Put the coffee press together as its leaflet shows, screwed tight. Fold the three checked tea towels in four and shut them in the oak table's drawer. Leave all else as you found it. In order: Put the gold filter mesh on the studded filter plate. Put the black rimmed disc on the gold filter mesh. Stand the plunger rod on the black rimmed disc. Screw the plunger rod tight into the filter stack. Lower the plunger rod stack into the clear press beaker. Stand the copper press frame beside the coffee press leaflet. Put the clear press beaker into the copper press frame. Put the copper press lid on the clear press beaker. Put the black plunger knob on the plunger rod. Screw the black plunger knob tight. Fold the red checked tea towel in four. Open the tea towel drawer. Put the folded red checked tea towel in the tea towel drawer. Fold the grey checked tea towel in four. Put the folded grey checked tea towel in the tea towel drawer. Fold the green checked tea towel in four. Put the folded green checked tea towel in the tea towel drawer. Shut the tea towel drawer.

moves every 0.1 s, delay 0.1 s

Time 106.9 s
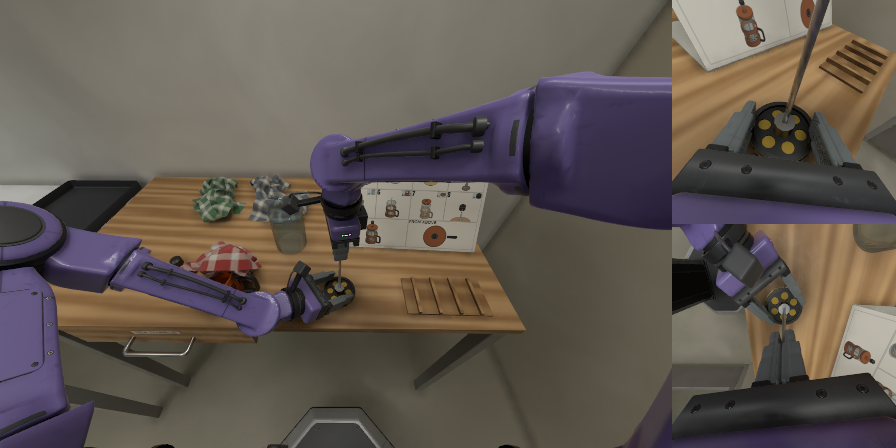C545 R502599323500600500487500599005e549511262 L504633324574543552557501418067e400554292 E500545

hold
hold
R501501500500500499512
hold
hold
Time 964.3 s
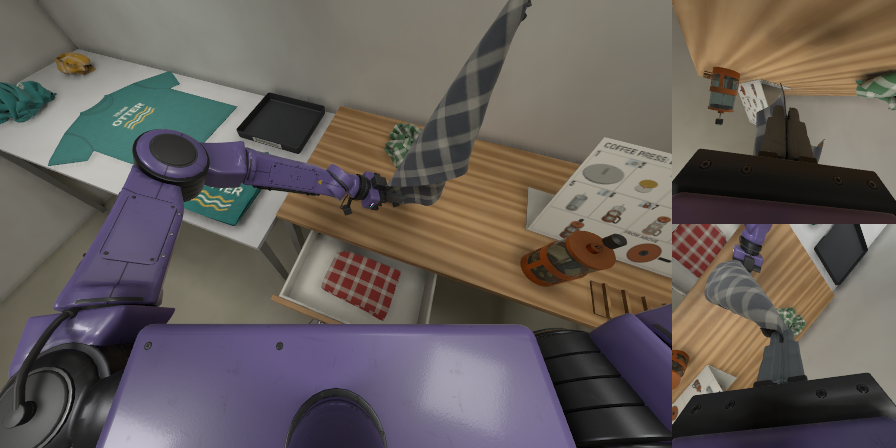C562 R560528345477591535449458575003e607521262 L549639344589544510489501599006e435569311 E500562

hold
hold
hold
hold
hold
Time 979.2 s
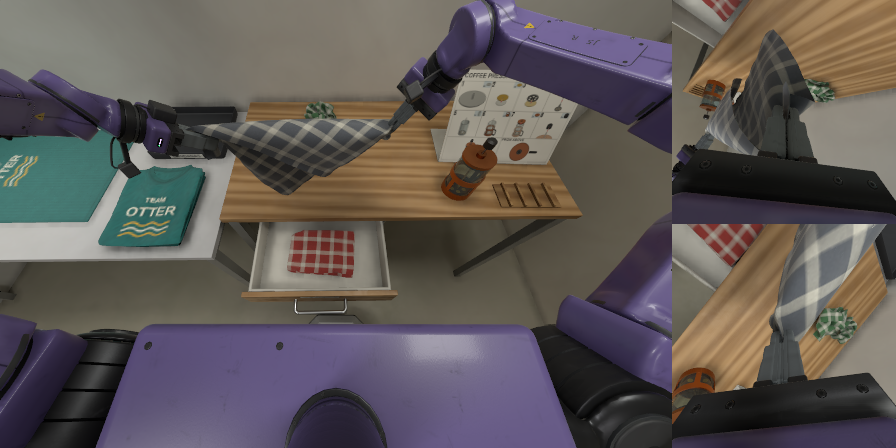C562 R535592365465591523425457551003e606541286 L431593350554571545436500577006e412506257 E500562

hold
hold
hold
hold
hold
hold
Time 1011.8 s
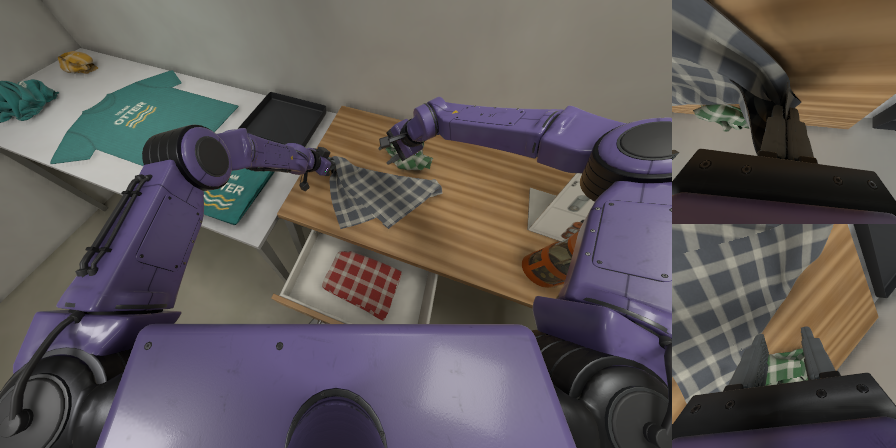C562 R541637385473589538449454573042e597556299 L501658395555565553431500572006e445566310 E500562

R494501488494515502500
R492502484493519502500
R491503482492521502500
R490503481492521502500
R490504481491522503500
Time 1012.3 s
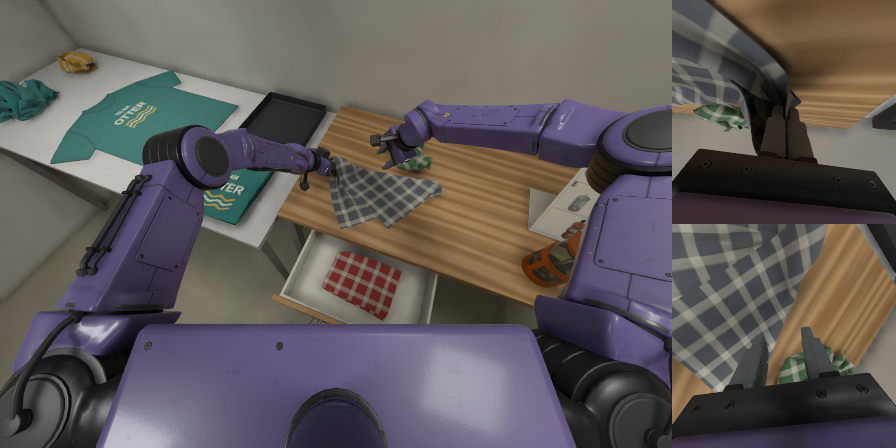C562 R538637379479591535470460587042e595552299 L501658395555565553431500572006e445566310 E500562

R490504481491522503500
R490505481491522503500
R490504481491521502500
R490504481491522502500
R489505481491522502500
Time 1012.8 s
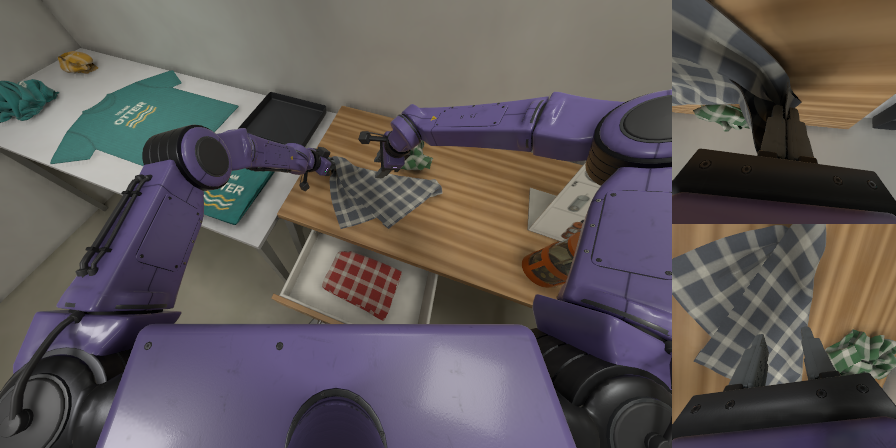C562 R534639371486595529502471596042e591548300 L501658395555565553431500572006e445566310 E500562

R490505481491522503500
R489506481491521503500
R490506480492521503500
R490506480493522502500
R490506481494523501500e487493502
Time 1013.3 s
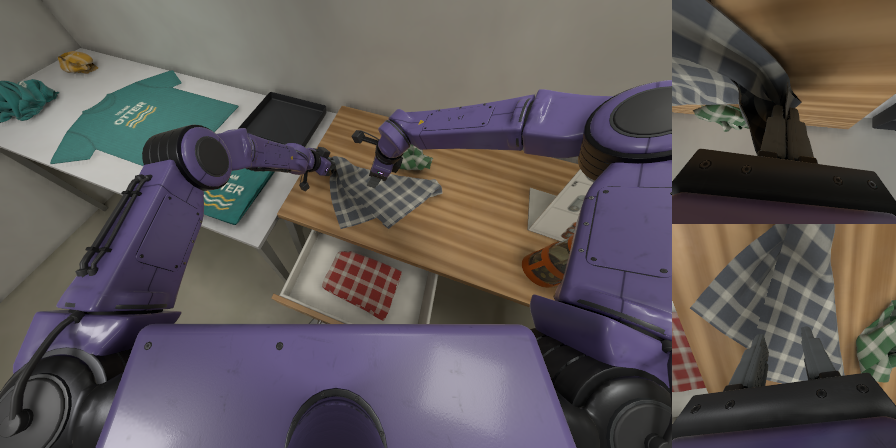C562 R529641363490597520534485593042e587547301 L501658395555565553431500572006e445566310 E500562

R490507482494523500500
R490509482494523500500
R490511481494523500500
R490512481495523500500
R491514481495523500500
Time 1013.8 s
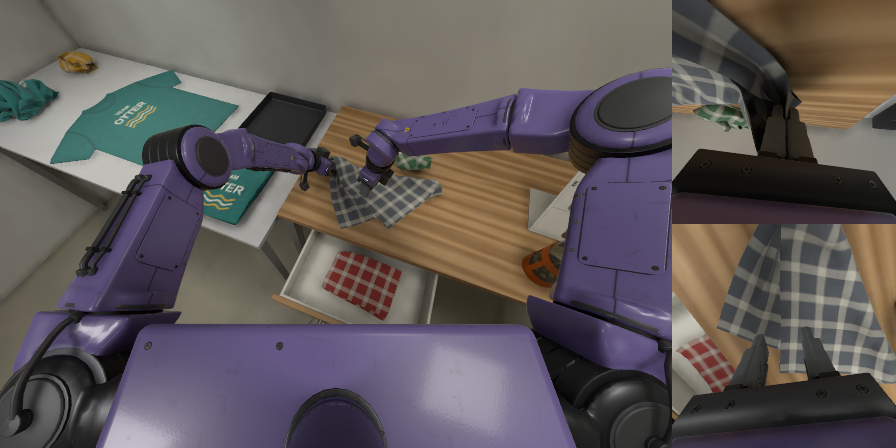C562 R525644355495599514564492576042e582544302 L501658395555565553431500572006e445565310 E500562

R490515481495522500500
R490516481495523500500
R490516482495523500500
R490516482495523500500
R490517482495522500500
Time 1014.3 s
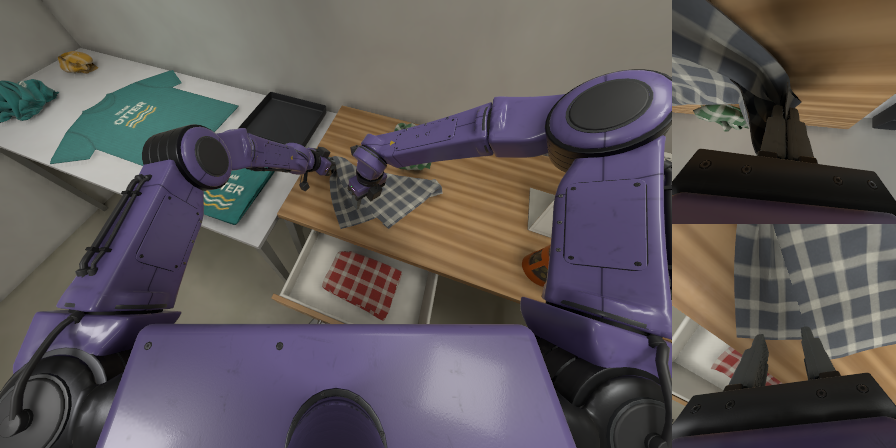C562 R521650347499600508586497550042e577546304 L501658395555565553431500572006e445565310 E500562

R491517482495521500500
R492516484495520500500
R493513487496516500500
R495510491497511500500
R497505495
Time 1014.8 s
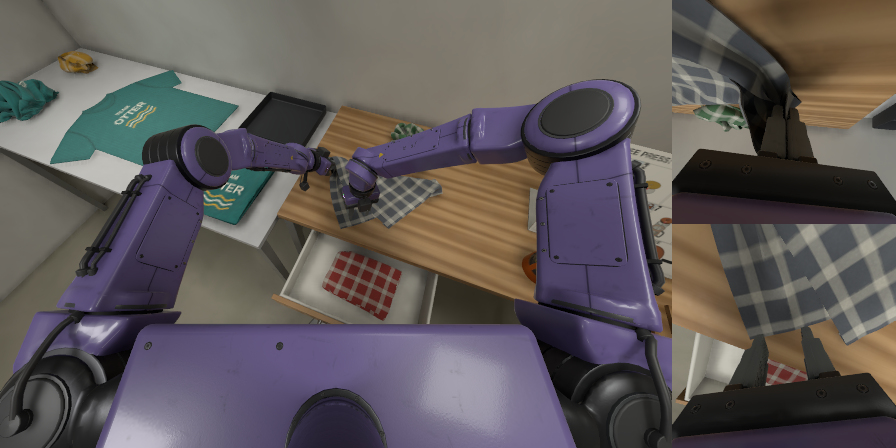C562 R517657340501600501597499523042e573549306 L501658395555565553431500572006e445565310 E500562

hold
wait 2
R500501500
hold
hold
R499502500500500500504
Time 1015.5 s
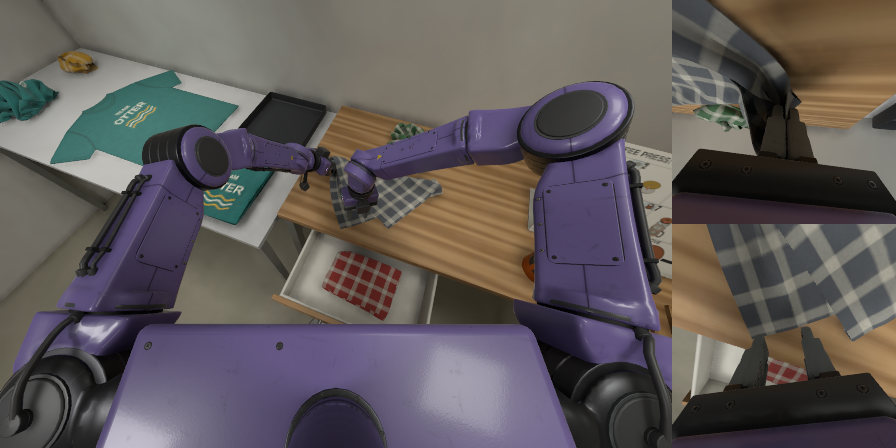C562 R516657339500600500598500520042e573550306 L501658395555565553431500572006e445565310 E500562

R497504500
R494507501500499500500e492503502
R491510501500498501500e490505503
R491513501501497501500e489508504
R491514501
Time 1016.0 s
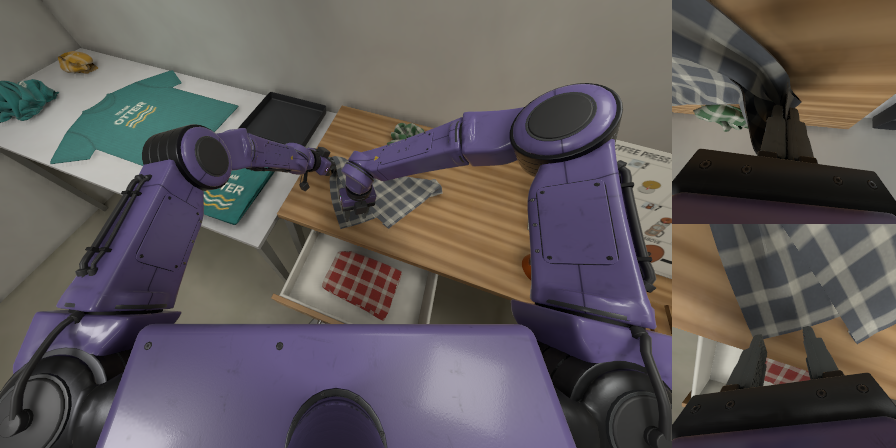C562 R515659339500600499598500521046e571551307 L501658395555565553431500572006e445565310 E500562

R493516501501498500500
R495516501500498500500
R496516501
R497515500
R498512500
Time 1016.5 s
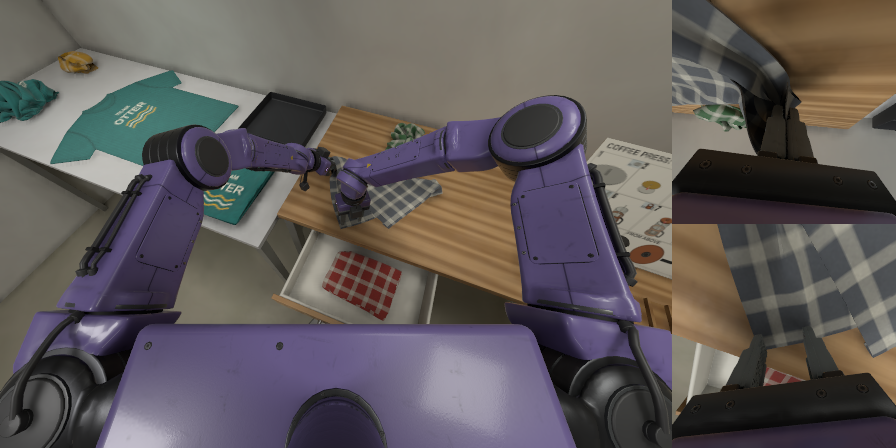C562 R512665340500600500597500525046e567556308 L501658395555565553431500572006e445566310 E500562

R500509500
R500505500
hold
hold
hold
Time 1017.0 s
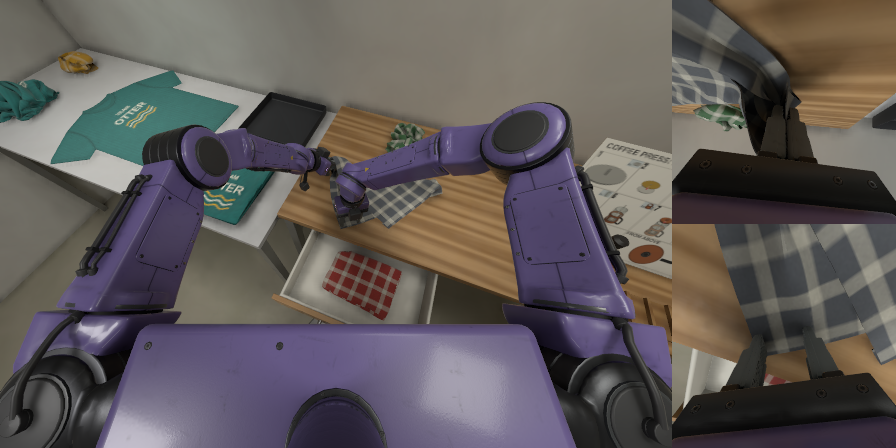C562 R511668340500600500597500525046e566558309 L501658395555564553431500573006e445566311 E500562

hold
hold
hold
hold
hold
hold
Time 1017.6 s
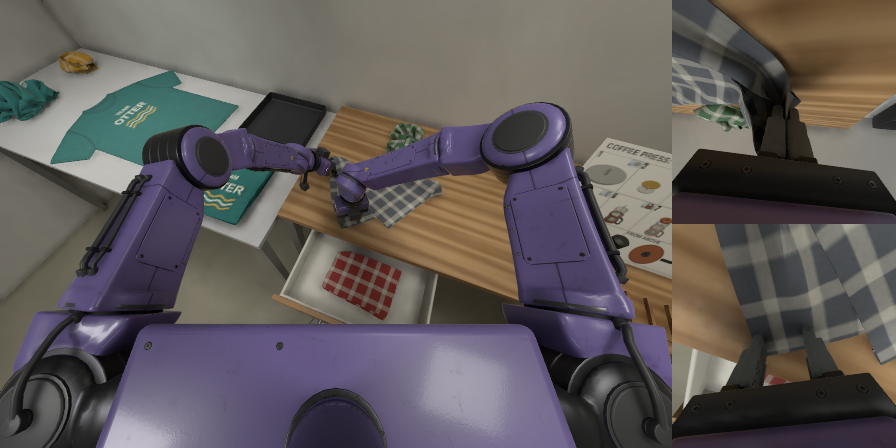C562 R511668340500600500597500525046e566558309 L501658395555564553431500573006e445566311 E500562

hold
hold
R500503500500500500491
hold
hold
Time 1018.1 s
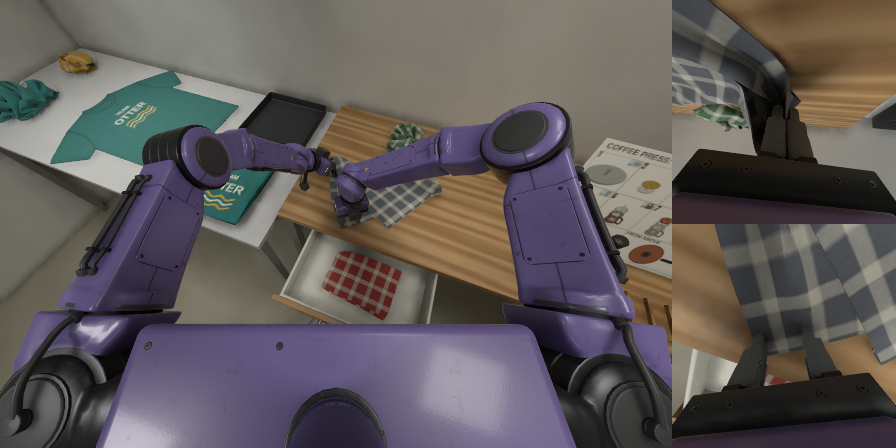C562 R511668340500600500597500525037e566558309 L501658395555564553431500572006e445566311 E500562

hold
R500503500500500500490
hold
hold
hold
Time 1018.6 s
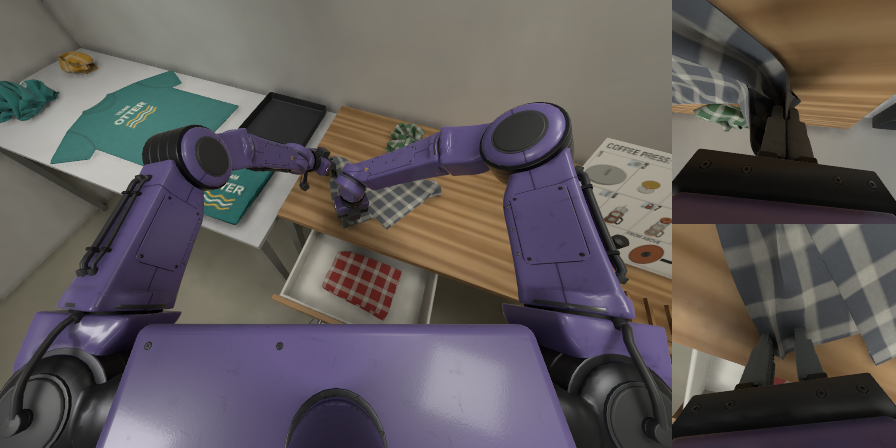C562 R511668340500600500597500525027e566558309 L501658395555565553431500572006e445566311 E500562

R500503500500500500492
hold
R500502500500500500497
hold
hold
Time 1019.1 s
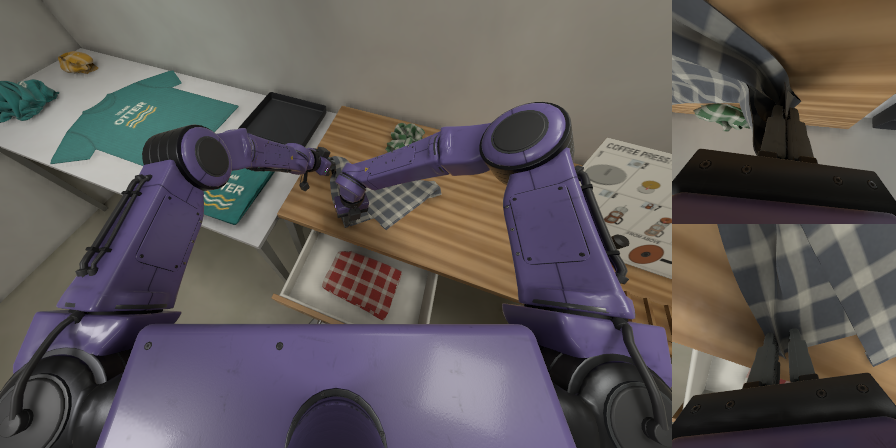C562 R511668340500600500597500525017e566558309 L501658395555564553431500573006e445566311 E500562

hold
R500503500500500500494
hold
R500503500500500500497
hold
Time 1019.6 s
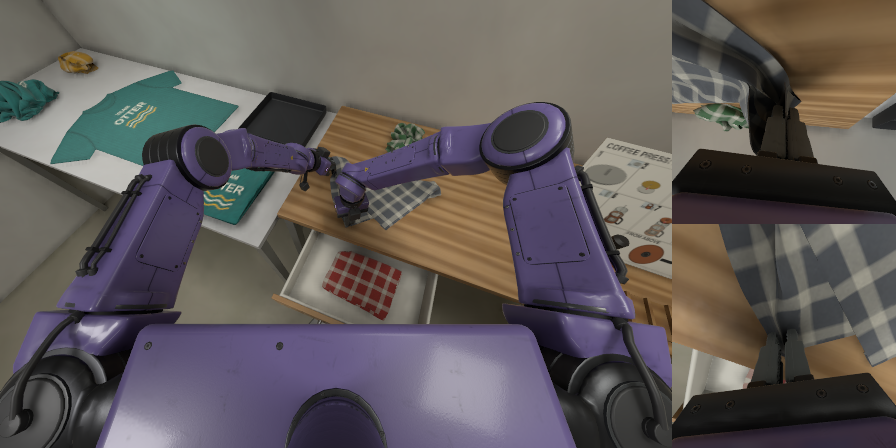C562 R511668340500600501597500525006e566558309 L501658395555564553431500572006e445566311 E500562

R501503500500500500504
hold
R501503500500500500495
R501503500500500500495
hold
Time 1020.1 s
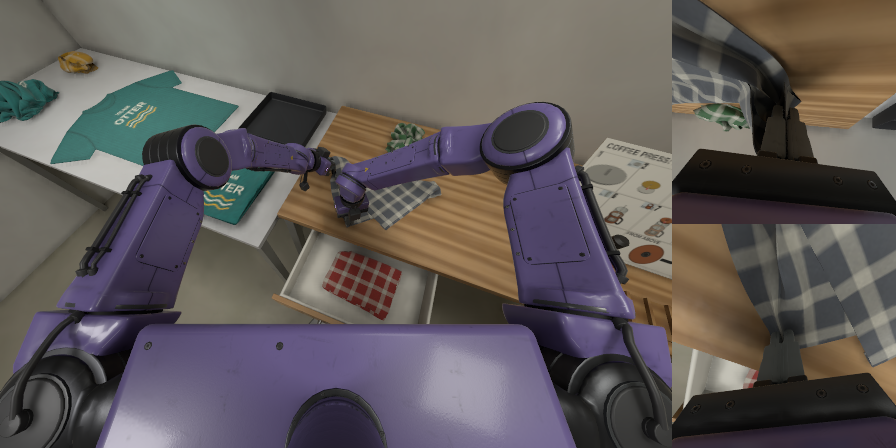C562 R511668340500600501597500525003e566558309 L501658395555564553431500573006e445566311 E500562

hold
hold
hold
hold
hold
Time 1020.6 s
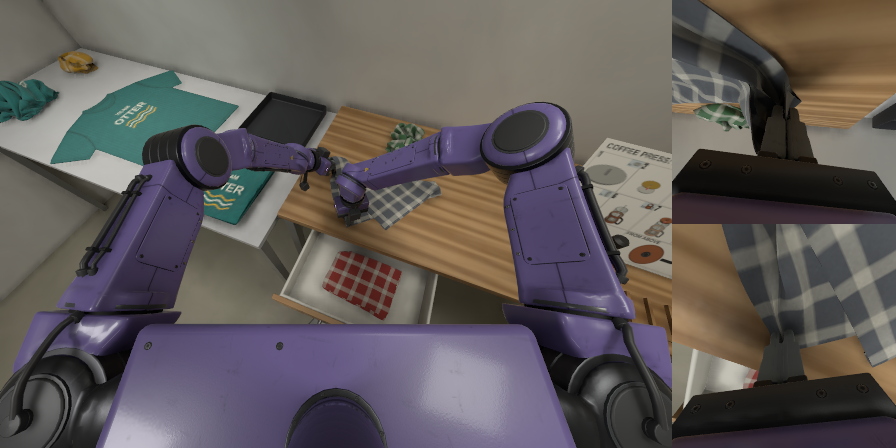C562 R511668340500600501597500525003e566558309 L501658395555564553431500573006e445566311 E500562

hold
hold
hold
hold
hold
hold
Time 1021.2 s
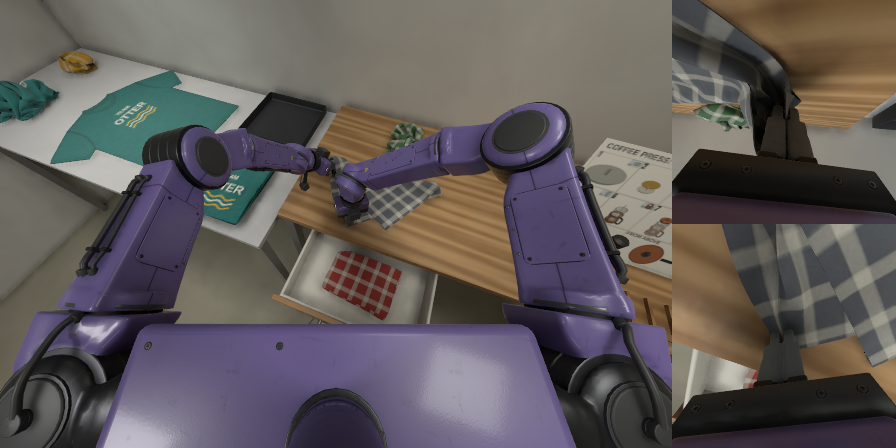C562 R511668340500600501597500525003e566558309 L501658395555564553431500572006e445566311 E500562

hold
hold
hold
hold
hold
hold
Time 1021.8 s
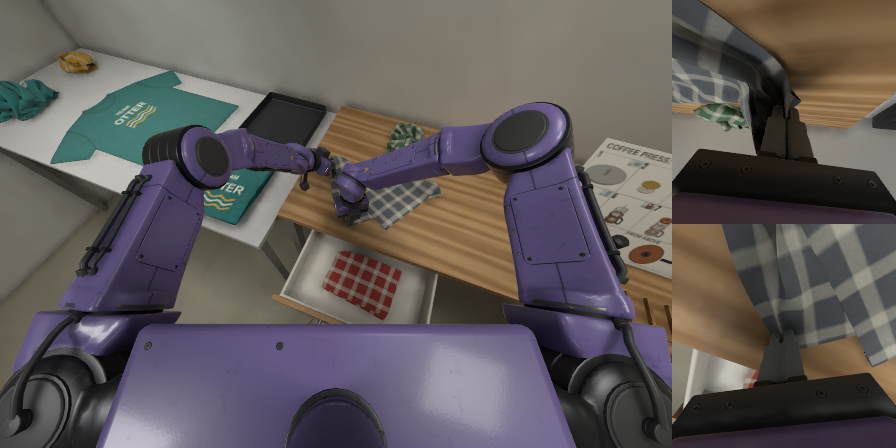C562 R511668340500600501597500525003e566558309 L501658395555564553431500573006e445566311 E500562

hold
hold
hold
hold
hold
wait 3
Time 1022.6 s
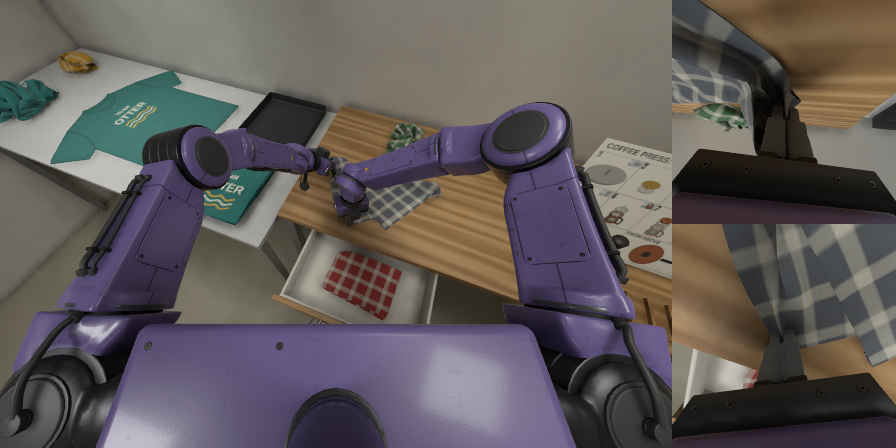C562 R511668340500600501597500525003e566558309 L501658395555564553431500573006e445566311 E500562

hold
hold
hold
hold
hold
hold
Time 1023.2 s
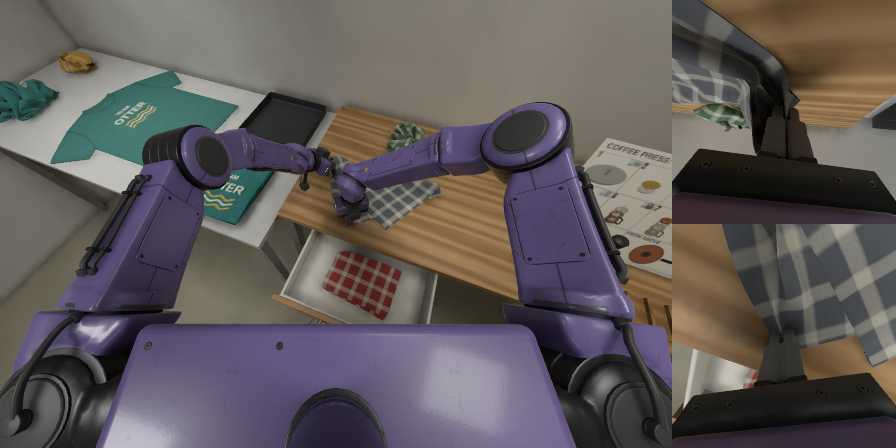C562 R511668340500600501597500525003e566558309 L501658395555564553431500572006e445566311 E500562

hold
hold
hold
hold
hold
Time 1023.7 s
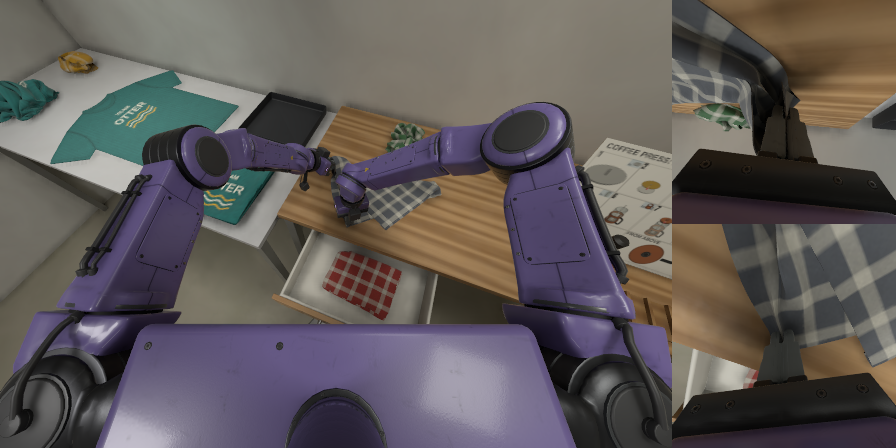C562 R511668340500600501597500525003e566558309 L501658395555564553431500572006e445566311 E500562

hold
hold
hold
hold
hold
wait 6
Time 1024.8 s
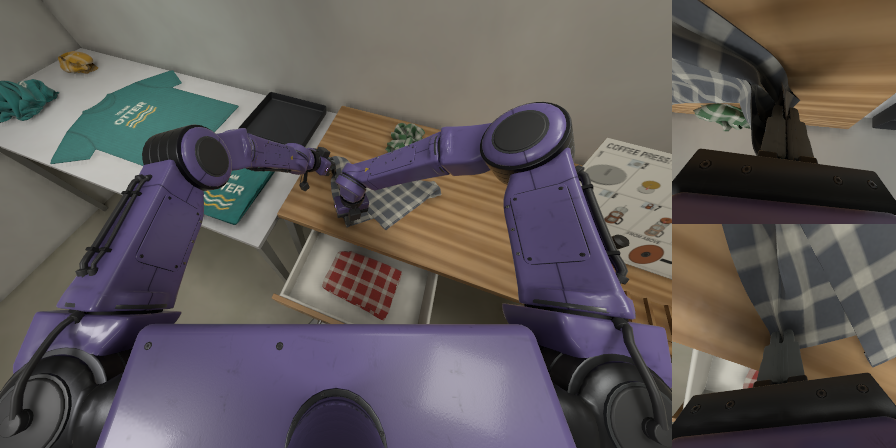C562 R511668340500600501597500525003e566558309 L501658395555564553431500572006e445566311 E500562

hold
hold
hold
hold
hold
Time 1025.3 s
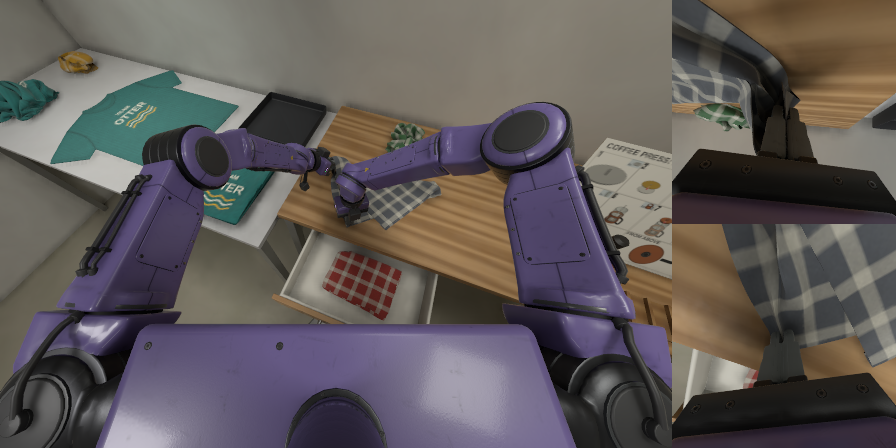C562 R511668340500600501597500525003e566558309 L501658395555564553431500572006e445566311 E500562

hold
hold
hold
hold
hold
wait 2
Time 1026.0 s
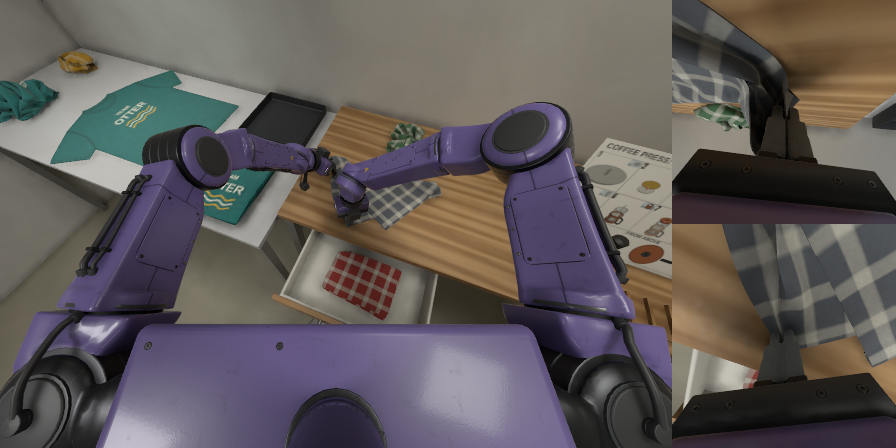C562 R511668340500600501597500525003e566558309 L501658395555564553431500572006e445566311 E500562

hold
hold
hold
hold
hold
hold
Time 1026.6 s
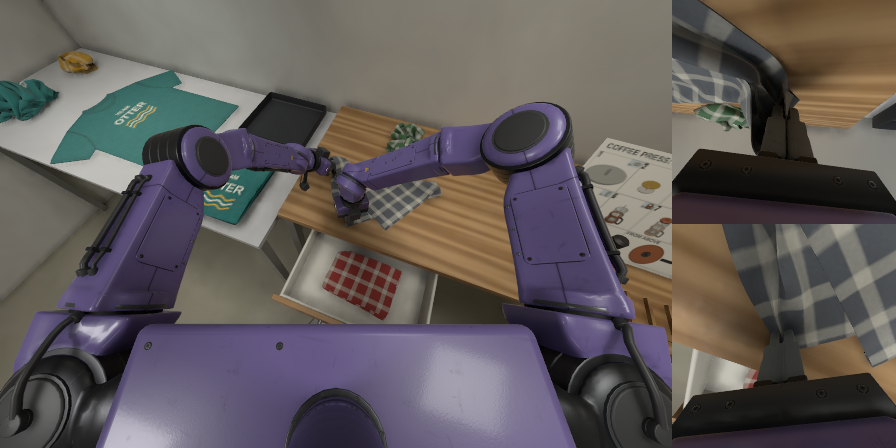C562 R511668340500600501597500525003e566558309 L501658395555564553431500572006e445566311 E500562

hold
hold
hold
hold
hold
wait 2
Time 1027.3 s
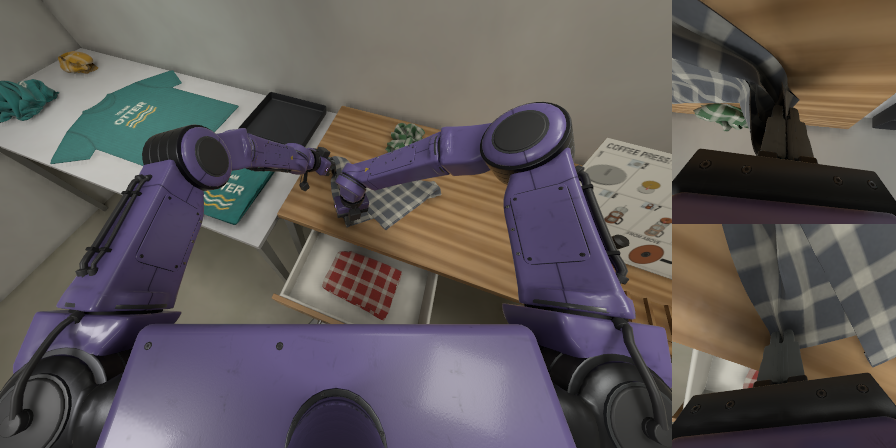C562 R511668340500600501597500525003e566558309 L501658395555564553431500572006e445566311 E500562

hold
hold
hold
hold
hold
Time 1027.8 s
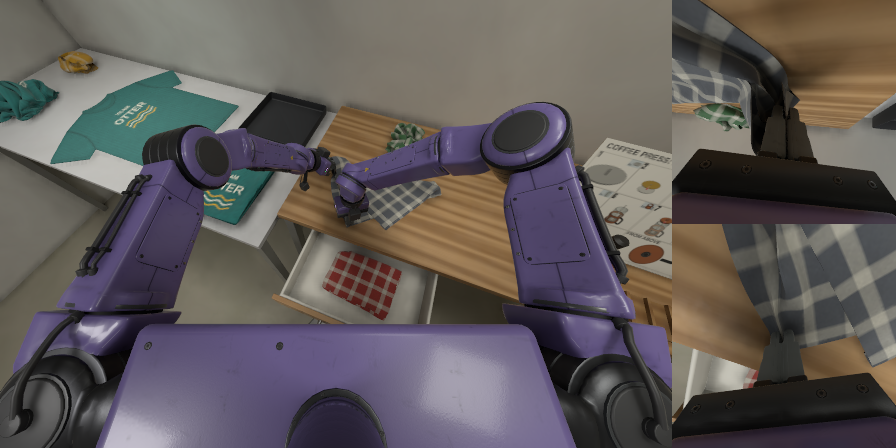C562 R511668340500600501597500525003e566558309 L501658395555564553431500572006e445566311 E500562

hold
hold
hold
hold
hold
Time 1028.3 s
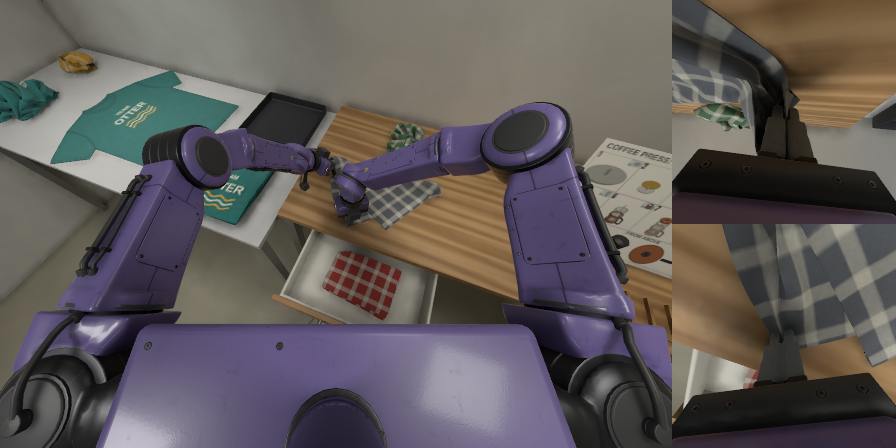C562 R511668340500600501597500525003e566558309 L501658395555564553431500573006e445566311 E500562

hold
hold
hold
hold
hold
hold
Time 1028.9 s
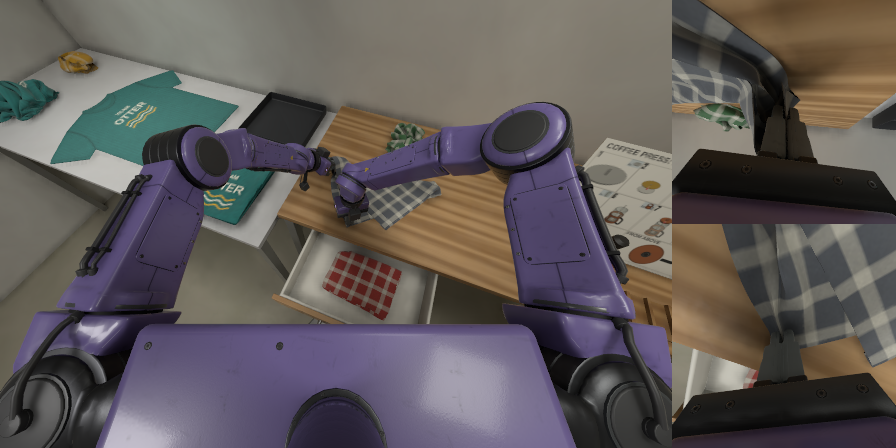C562 R511668340500600501597500525003e566558309 L501658395555564553431500573006e445566311 E500562

hold
hold
hold
hold
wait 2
R501501499
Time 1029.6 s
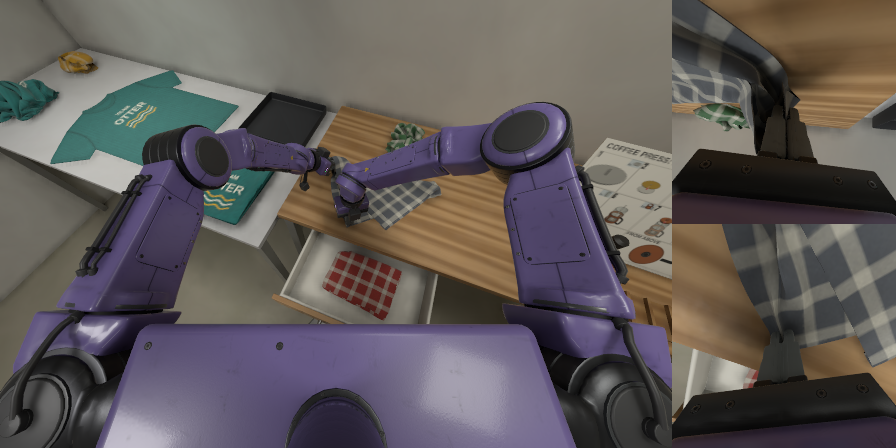C562 R511668340500600501597500525003e566558309 L501658395555564553431500572006e445566311 E500562

R501500499 L501499500
R501497499500499500500 L501497500500501500500
R502494499 L501495500501502499500
R502490499500498500500 L500493499
R503488498 L500491499501503499500
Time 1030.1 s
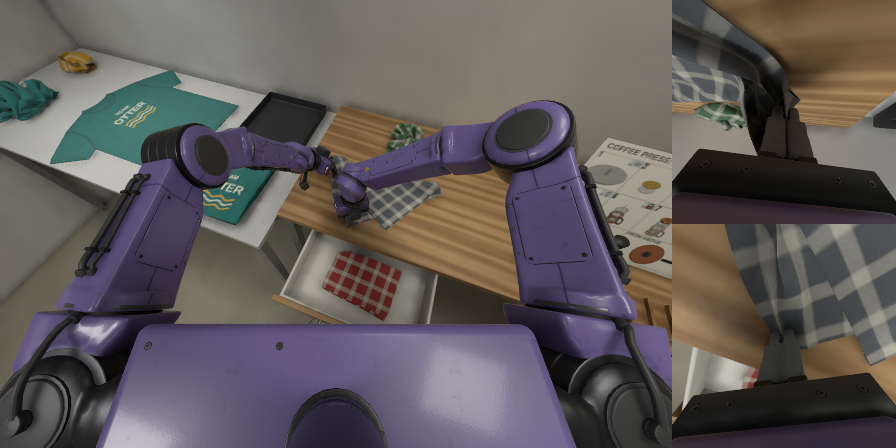C562 R512667340500600501597500526003e567557309 L501657395556564552432500573006e445565310 E500562

R503485498499498500500 L500488499501503499500
R504483498499498500500 L500487499501504498500
R505480498500497500500 L501485499501504498500
R505479498500497500500 L500484498501504498500
R506477498500496500500 L500482499501505498500
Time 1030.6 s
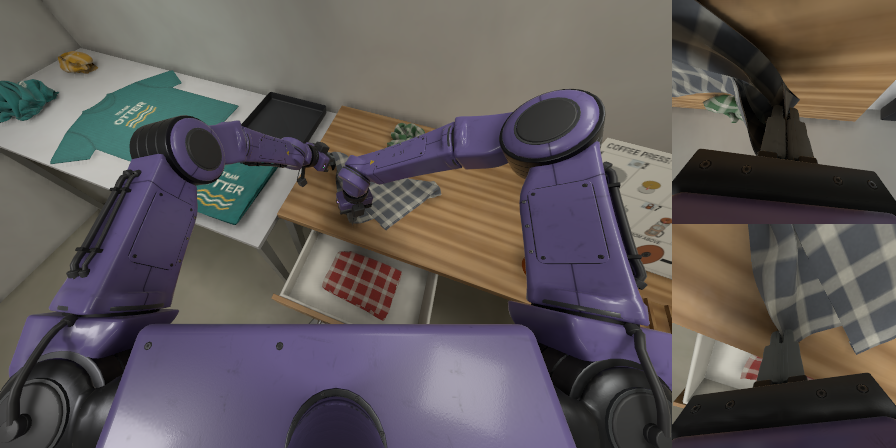C562 R513660339500600500596500528003e570552307 L501652395560562551435500576006e444561310 E500562

R506476498500496500500 L499481498501505498500
R507475499500496500500 L500480498501506498500
R508474499500496500500 L500479497501505498500
R509474499499497499500 L500478497502506498500
R509474499499496499500 L499479497502506497500
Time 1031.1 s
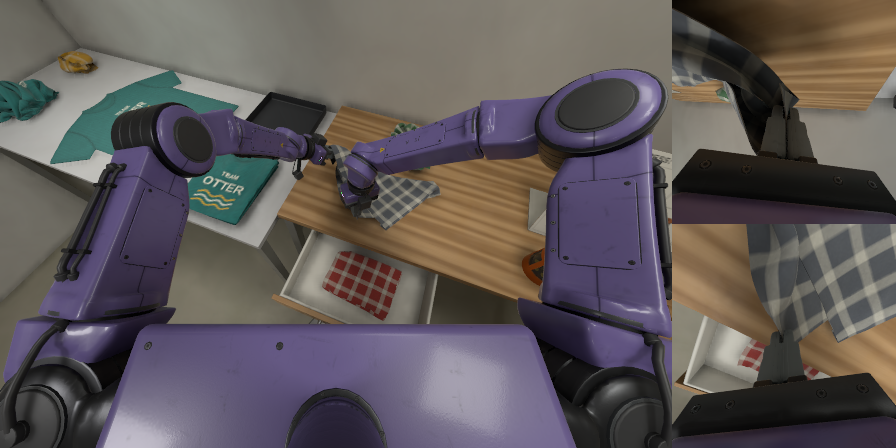C562 R516650339499600501594500534003e575545304 L501643394565560547441500581006e443555309 E500562

R509474500 L499478497502506497500e492488497
R509474500500496500500 L498479497501506497500e493488496
R509475499500496500500 L499477497501505498500e493487496
R509475499500496500500 L499478496501506498500e495488496
R510475499499496500500 L499477496502506498500
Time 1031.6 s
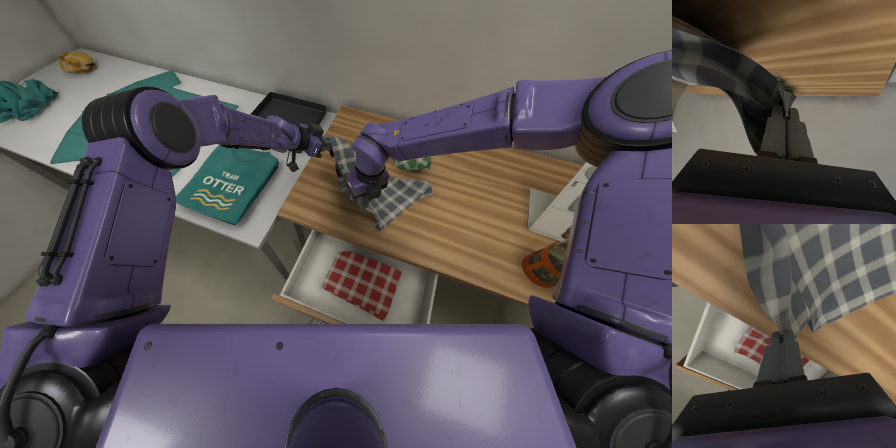C562 R520638338500600500592500539003e580539300 L501633393571556543448501585006e440550307 E500562

R510475500499496500500 L499478496502506497500
R511475501499494500500e509486488 L498478496500504497500
R511476501500491499500e508487488 L498478495498503496500
R512476501500489499500e509488488 L498477494498502496500
R512476500500489500500e511491488 L498477492498502495500
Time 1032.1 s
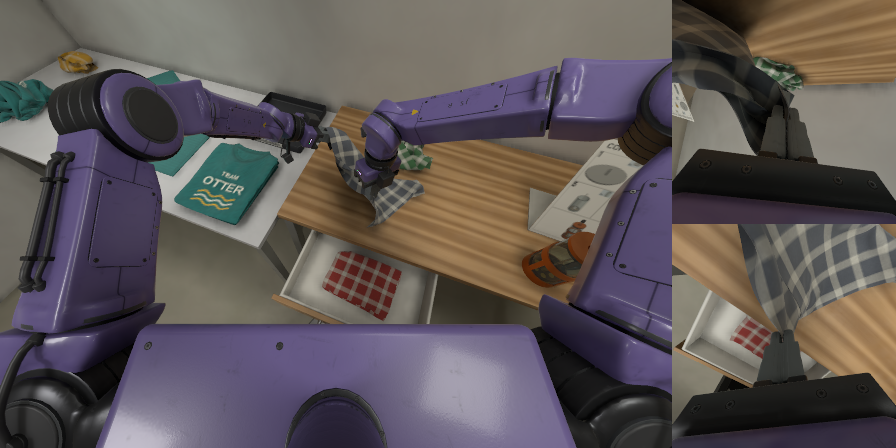C562 R524627338500600500589500546003e585533295 L500623391576553538454501589006e438544305 E500562

R513475501500489500500 L498476491498502495500
R515476502500489500500 L497476491497502496500
R516476503500489500500 L497476490497502496500
R516476504500489500500 L498476489497502496500
R516477504500489500500 L498477487497502495500
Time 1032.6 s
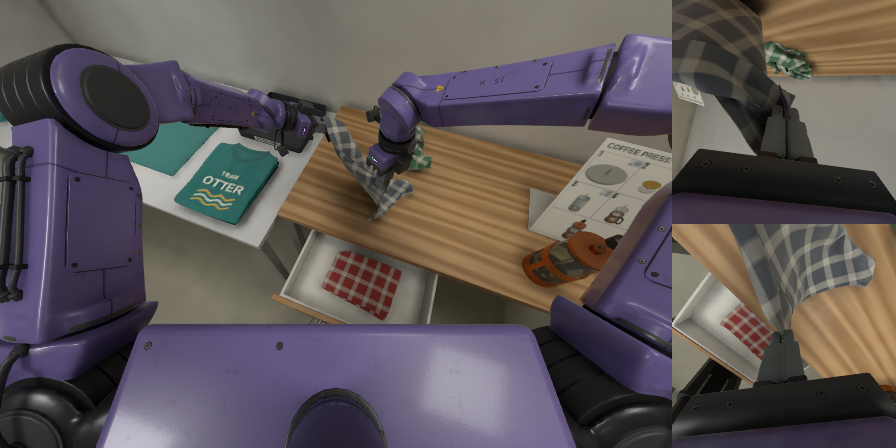C562 R530615339500600500580500560003e590529289 L499612388580549535456508590006e436537302 E500562

R516477505500489499500 L498476487497502495500
R517477505499489499500 L497476486497502496500
R517477505499489499500 L497475486497502496500
R517477505500489500500 L497476485497502496500e489484488
R517477506500489500500 L498477484497502495500
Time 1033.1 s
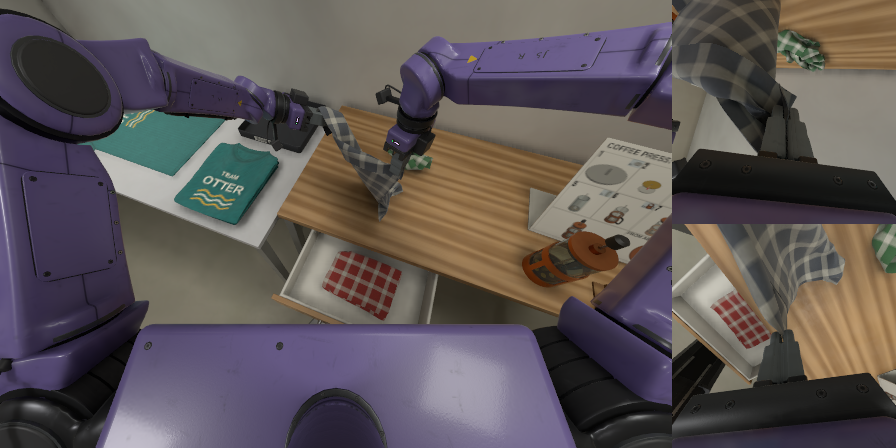C562 R538605341500600500569500573003e595527284 L498601382584545531459514590006e434530298 E500562

R516478506500489500500 L499476484497502495500
R516478506500489500500 L499476484497502495500
R516479506500489500500 L499477484498502496500
R516478507500488500500 L499478484497502496500
R515479507500488499500 L500478484497501495500
